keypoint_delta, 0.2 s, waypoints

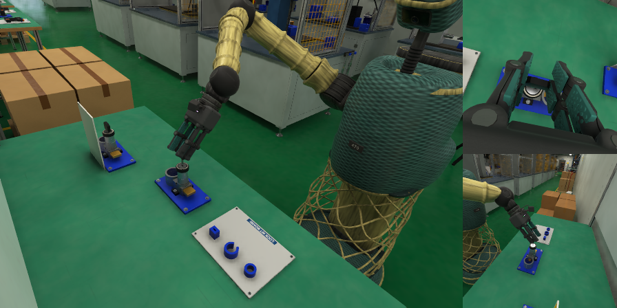R -115 444 655, -50 75 -43, -66 0 75, 31. Camera 616, 4 57 82, 100 -7 0

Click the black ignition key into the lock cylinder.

R500507500479499524519500478
